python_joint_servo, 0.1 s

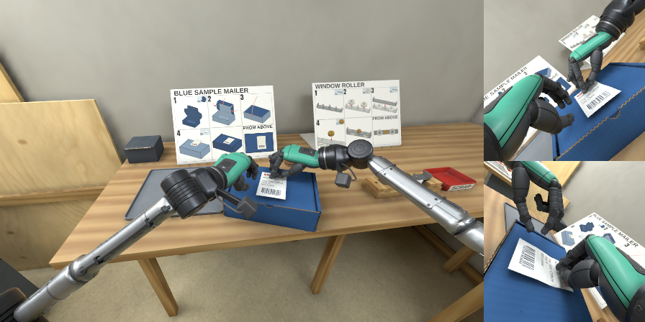R joints 65 38 -52 82 110 -48 -52, 609 -48 86, 20 49 -85, 30 80 53, 0, tips 14 47 121, 22 52 126, 3 52 126, -12 46 122, -28 90 109. L joints 43 35 -41 124 15 -59 39, 548 27 111, 50 -25 -83, -76 33 -56, 15, tips 15 -32 124, 24 -61 125, 6 -62 125, -10 -40 66, -21 -39 60. Torso joints 221. Base. Head 5 24. Camera 157 8 422, 84 8 -54, 9 -100 -1
right.servo_j([1.141, 0.667, -0.906, 1.433, 1.918, -0.833, -0.911])
right.gripper.move(0.000)
right.move_thumb(0.014, 0.047, 0.121)
right.move_index(0.022, 0.052, 0.126)
right.move_middle(0.003, 0.052, 0.126)
right.move_ring(-0.012, 0.046, 0.122)
right.move_little(-0.028, 0.090, 0.109)
left.servo_j([0.753, 0.608, -0.724, 2.166, 0.262, -1.023, 0.675])
left.gripper.move(0.015)
left.move_thumb(0.015, -0.032, 0.124)
left.move_index(0.024, -0.061, 0.125)
left.move_middle(0.006, -0.062, 0.125)
left.move_ring(-0.010, -0.040, 0.066)
left.move_little(-0.021, -0.039, 0.060)
torso.move(0.221)
base.move(0.000, 0.000, 0.000)
head.move(0.088, 0.419)

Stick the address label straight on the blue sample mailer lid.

right.servo_j([1.135, 0.653, -0.917, 1.407, 1.915, -0.839, -0.921])
right.move_thumb(0.016, 0.047, 0.122)
right.move_index(0.020, 0.043, 0.123)
right.move_middle(0.004, 0.048, 0.124)
left.servo_j([0.706, 0.713, -0.693, 2.131, 0.355, -0.773, 0.602])
left.gripper.move(0.016)
left.move_thumb(0.016, -0.031, 0.125)
left.move_middle(0.006, -0.061, 0.125)
left.move_ring(-0.010, -0.040, 0.065)
head.move(0.085, 0.420)
